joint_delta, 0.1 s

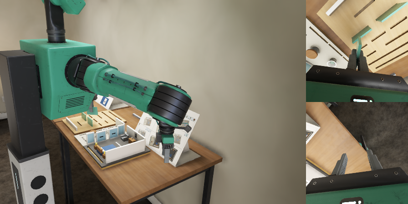R joints 67 92 -100 134 -114 66 84, 321 -421 154, 0 0 -100, -61 -79 0, 52. L joints 80 71 -115 132 57 -66 16, 383 321 135, 10 1 -99, 81 59 9, 5. Torso joints 764. Base. Camera -410 -1091 757, 65 68 -33, 73 -68 3

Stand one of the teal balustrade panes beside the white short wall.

L484447525495485471640495 B500500500
